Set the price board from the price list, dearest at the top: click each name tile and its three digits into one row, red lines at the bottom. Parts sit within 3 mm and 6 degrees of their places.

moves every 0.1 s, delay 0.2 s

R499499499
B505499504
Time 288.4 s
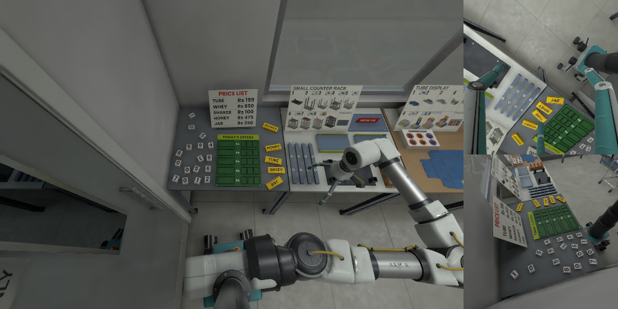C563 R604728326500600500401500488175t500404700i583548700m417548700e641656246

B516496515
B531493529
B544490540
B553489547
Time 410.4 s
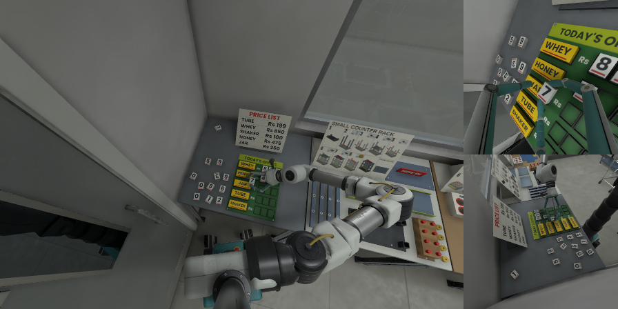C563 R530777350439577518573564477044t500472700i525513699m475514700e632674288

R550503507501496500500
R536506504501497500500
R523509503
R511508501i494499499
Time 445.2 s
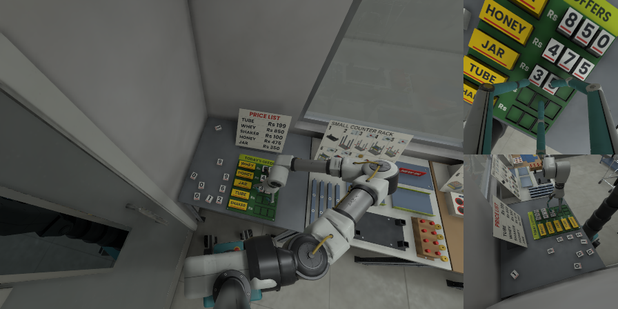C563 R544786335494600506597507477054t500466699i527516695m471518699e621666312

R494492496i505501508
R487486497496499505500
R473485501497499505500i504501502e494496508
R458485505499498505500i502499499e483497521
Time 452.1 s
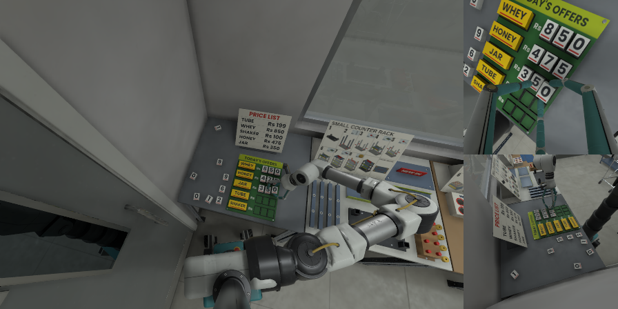C563 R555780337468594508592533478044t500472700i525514699m475514700e636666281

Rm505499499
Ri495499499
hold
Rm505500498
R498500498
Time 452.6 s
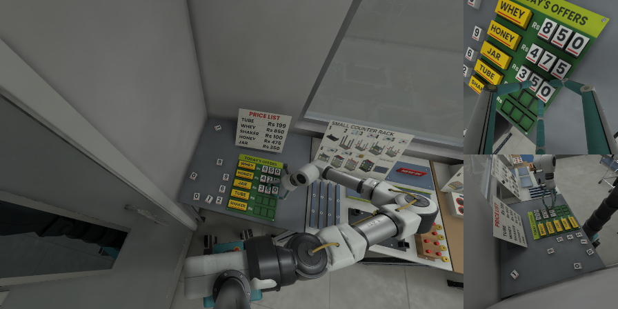C563 R556781337468595508592533478044t500472700i525514700m475514700e636666281

R499501497500500502500i494499498
R499503496499499503500
R500506497500499503500
R499507498m506499499
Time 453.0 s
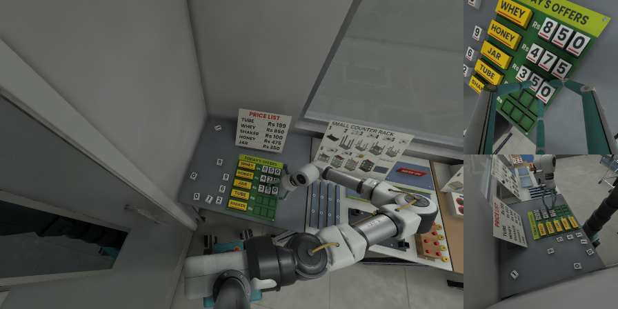C563 R556782336467594507591534478044t500472700i524514699m475514699e636666281

R499508499500500501500
R499508499t500497500i498501499m503501499
R499507499t500494500i501503499m500503499
Ri502504500m499503500
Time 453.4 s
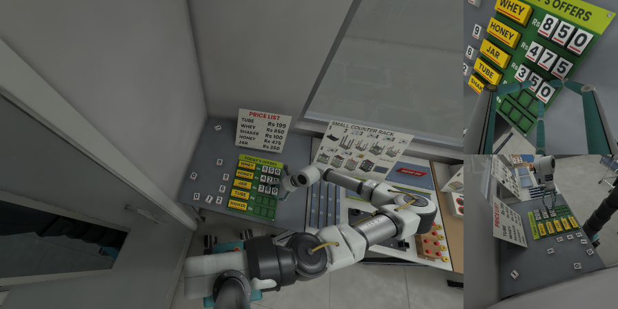C563 R556784336465593507591535478045t500471700i525514699m475514699e636667282

Ri502503500m498503500
R498497498500500499500i502502500m497502500
R497490498499500495500i503500501m497500501e498495506
R494484498498500490500m497500501
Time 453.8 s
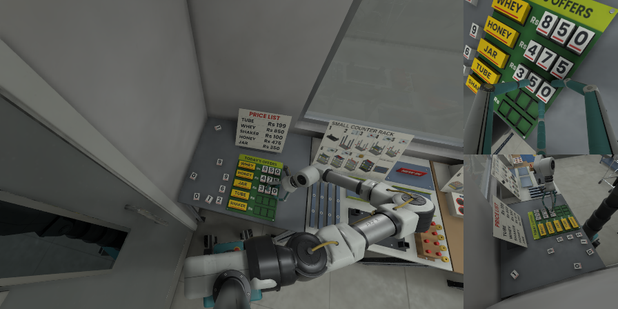C563 R556786336465594507591535478053t500466700i527518699m473518699e636667282

R490485490498500486500
R487491482497500484500m499500500
R487497480497500483500
R489502484497500484500
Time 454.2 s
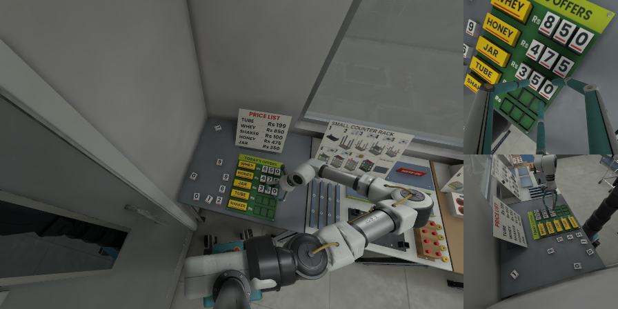C563 R554782333477597504594524477056t500466700i530517700m470518700e634666287

R492509491498500488500
R496515495
R498519497
R499523496
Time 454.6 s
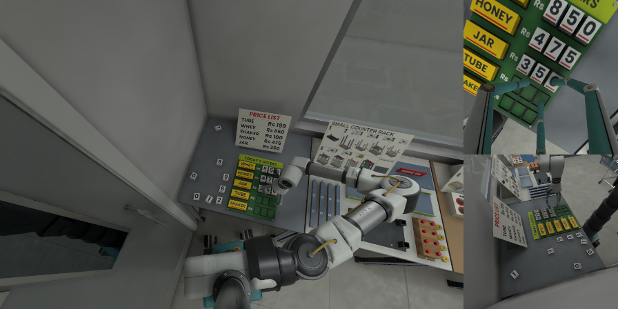C563 R553784330491600503597510477056t500466700i529518698m470518700e629666297

R499522496
Ri502500505
Ri504500508
hold
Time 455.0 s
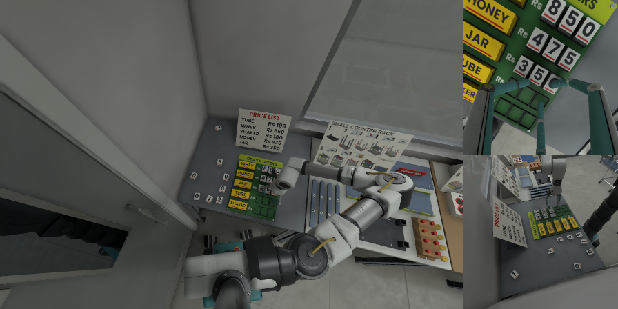C563 R553786332494600505597507477054t500466700i527517693m470518700e628667301

Ri505500510
Ri506501511
R499515495i507501511
R499508495i507501511
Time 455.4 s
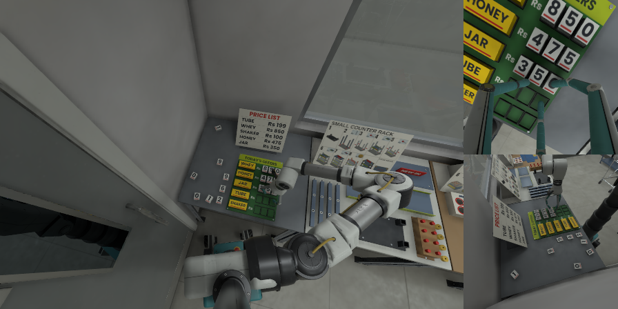C563 R553786332494600506597507477054t500466700i527517694m470518700e628667302

R498499495i506500510
R492491495495500504500
R484486496496501505500i506501505e501494499
R468486497498502506500
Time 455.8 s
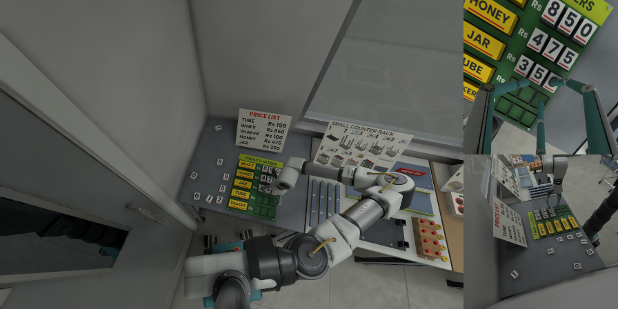C563 R553783331494600505597507477056t500466700i529517703m470518700e629666300

R453487497499504506500i501499499
R440490496500505505500i498500496
R432494496501506505500i497500495
R427496496502506505500e460512547
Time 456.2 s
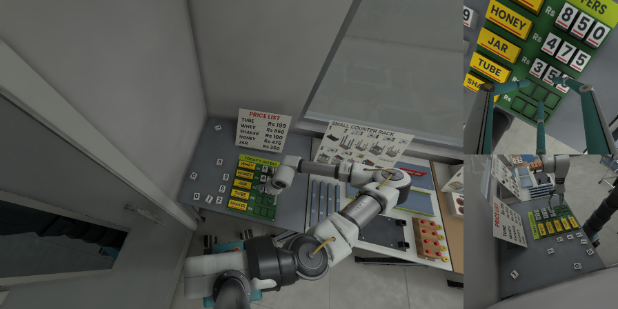C563 R537780329488599504595512472057t500466700i531517702m470518700e623666306

R426498496502506506500e456512546
R425498496502506506500
R426499496502506506500
R426499496502506506500
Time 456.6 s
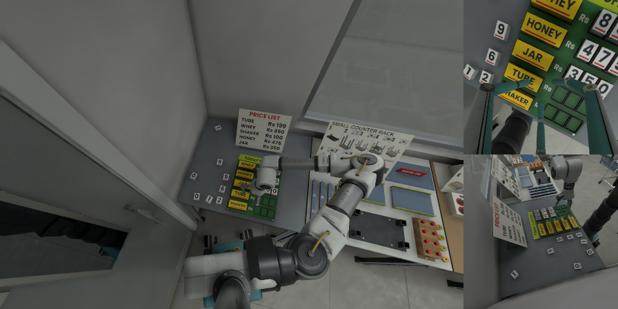C563 R517779328484598506593518467056t500466700i530517700m470518700e609670322

R426499496502506506500e445519533
R426499496503506506500e442519530
R426499496503506506500e440519526
R427499496503506505500e441520522
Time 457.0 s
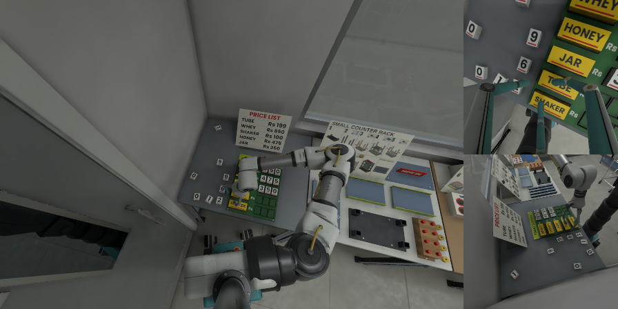C563 R494779328478597509589523462056t500466700i530517700m470518700e591676334

R430500496502506505500e443521517
R439504495502505505500e449521511
R449509496502505504500e458520507
R465512497502504503500
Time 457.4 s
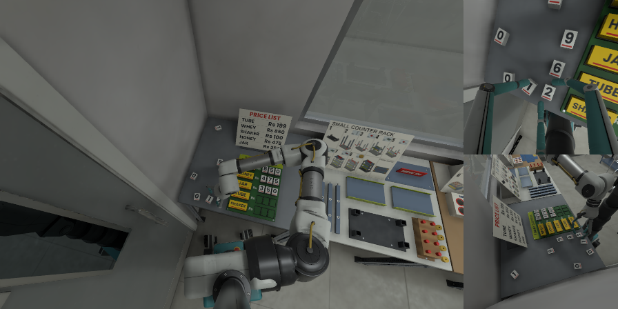C563 R473780327474596513585529457056t500466700i530517700m470518700e572683340

R478513498
R489511498
R495508499
hold
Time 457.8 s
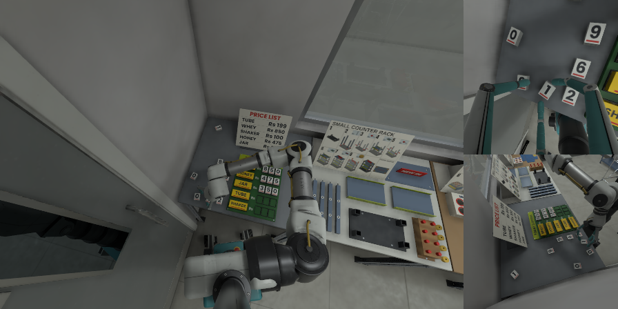C563 R464783327473595515583531454056t500466700i530517700m470518700e565687341

R499502499
hold
hold
hold
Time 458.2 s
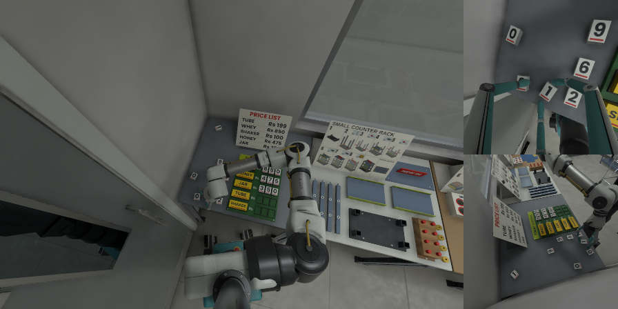C563 R464785327472595515583532454056t500466700i530517700m470518700e564688341

R500503498501500501500
R500506497
R500509497
R499510498500500501500
R499508499
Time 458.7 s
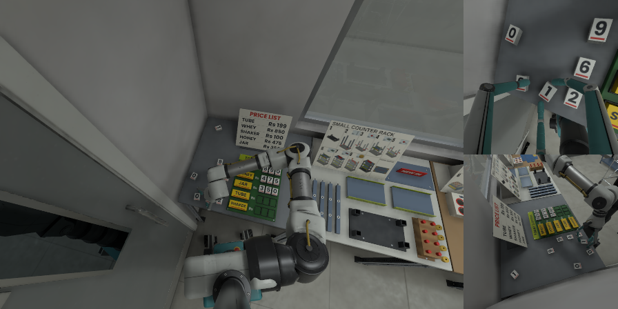C563 R464786326471594516583533454056t500466700i530517700m470518700e565690340

R499506499t500503500i497499500m503498500
R500503498t500505500i495498500m505497500
R501501498t500505500
R501498498t500505499i494496499m506496499
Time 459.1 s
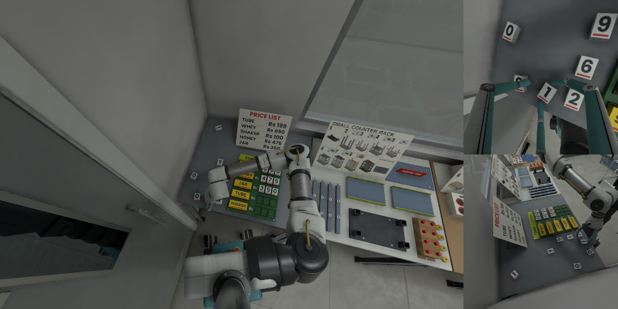C563 R464789326471594516583533454051t500468700i528516700m472516700e565691340

R501495499t500518495i477487493m523487493
R500489499t500529490i463479484m537479484
R501483499t500495501i500503500m500503500
R508475499500499500500t500483505i502508501m499508501
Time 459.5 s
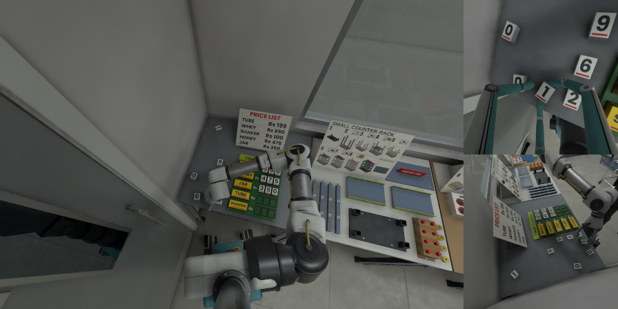C563 R464788326471594516583533454027t500488694i523506698m477506698e566691340

R520470499500497500500t500478507i502509502m498509502e525477500
R538473499500495500500t500494502i499506501m501506501e543472495
R555481498500494499500t500501500e560471488
R566490498500493499500i498500500m502501500e570474479
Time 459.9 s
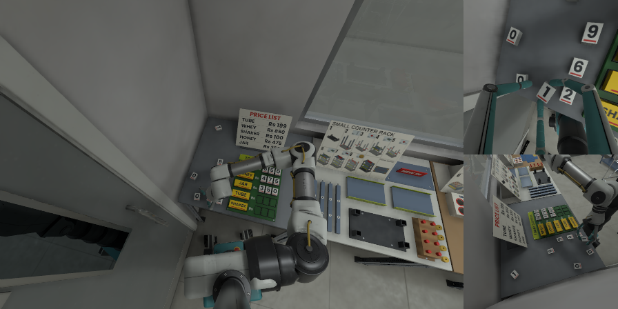C563 R470780326470594515584533457048t500469700i526515700m474515700e572685340

R571495498500493500500m501498499e576475470
R573498498500492500500i498497499m502497499
R573499498500492500500
R573499497500492500500i497498499m502498500
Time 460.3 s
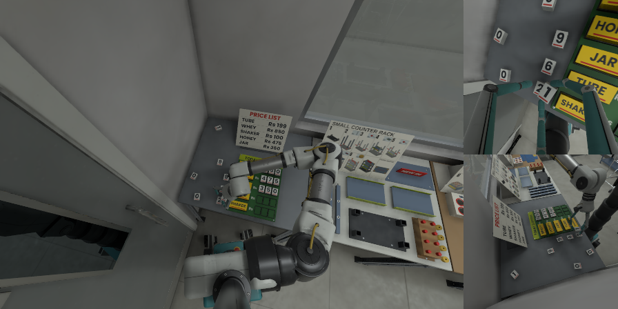C563 R491778326469594513587534463045t500472700i526515700m475515700e594677332

R572499498500493499500e568477444
R570499497500493499500m503499500e564478439
R567500498500493500500m503499499e556481436
R559502498500494500500e547486440
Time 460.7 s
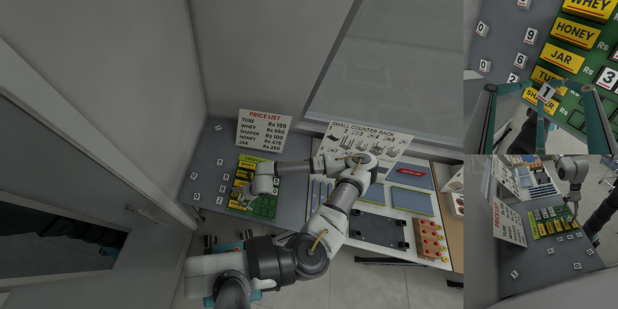C563 R514778326469594511590533470044t500472700i525514700m475514700e616670316

R550504498500495500500i497499500m503499499
R536508498500496500500
R523510499i496499499m503500499
R512509499m504500499
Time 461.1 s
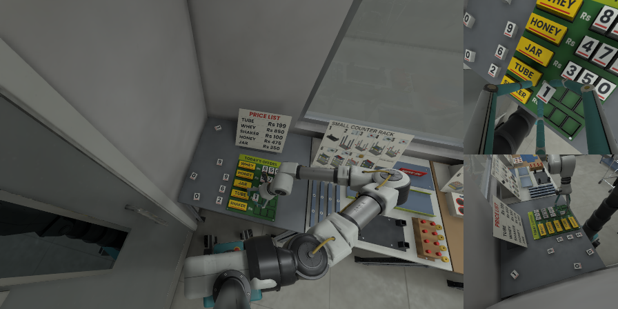C563 R530779326468594509591534476044t500472700i525514700m475514699e628666299

R505507499500499499500
hold
hold
hold
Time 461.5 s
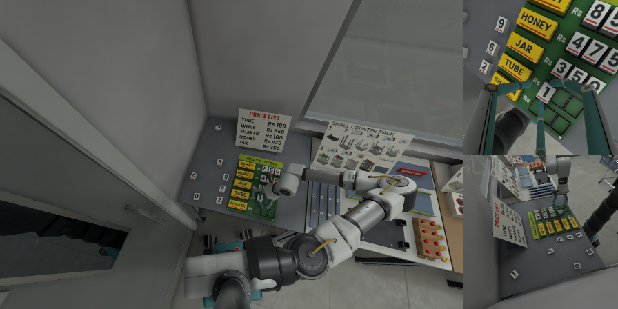C563 R534782325468594508591533477044t500472700i525514699m475514699e629667297

hold
R498502499i496500500m505499500
R497506499
R497509500
R498510500t500497500i497501499m502501499
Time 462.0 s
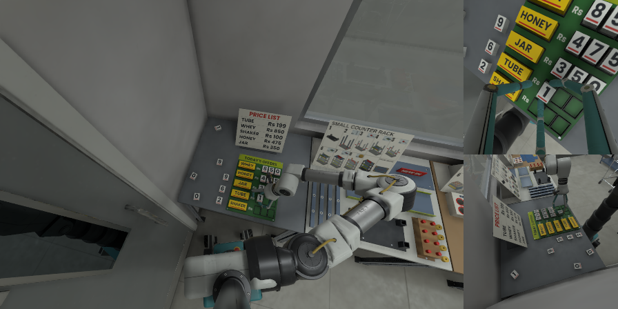C563 R533783326468594508592533477044t500472700i525514700m475514700e629667298

R499508499t500494500i501503499m498504499
R499506498t500494500i502504499m497504499
R499502498i503504499m497504499
R498498499i503501500m497501500
